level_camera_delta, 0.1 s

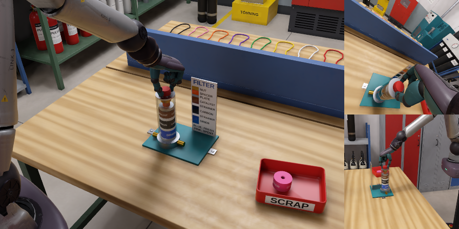R -44 557 893, -1 100 -1, 74 1 68, 13, tips 14 28 124, 15 66 125, 7 45 63, -10 42 56, -22 41 51. Base. Camera 762, -3 59 81, 100 5 0

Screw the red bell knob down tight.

R498499500500557499487t505519495i503482494m500500500r500500501l500500500 B500500500
